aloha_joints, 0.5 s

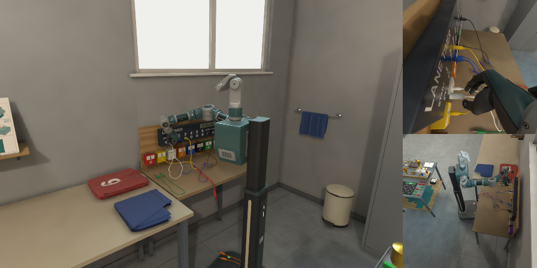R joints 99 12 -107 69 -98 103 7, 646 -79 1008, 47 -4 -88, -52 -82 -25, 20, tips 15 29 125, 24 64 126, 7 64 125, -10 41 65, -22 39 57. Torso joints 708. Base. Camera -601 1145 1556, 59 -76 -26, -79 -61 0
[1.728, 0.218, -1.864, 1.204, -1.709, 1.795, 0.123, 0.20, 0.015, 0.029, 0.125, 0.024, 0.064, 0.126, 0.007, 0.064, 0.125, -0.010, 0.041, 0.065, -0.022, 0.039, 0.057, 0.708, 0.000, 0.000, 0.000]

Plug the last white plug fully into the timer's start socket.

[1.729, 0.213, -1.862, 1.201, -1.707, 1.797, 0.122, 0.20, 0.015, 0.029, 0.125, 0.024, 0.064, 0.126, 0.006, 0.063, 0.125, -0.010, 0.040, 0.066, -0.021, 0.039, 0.059, 0.708, 0.000, 0.000, 0.000]
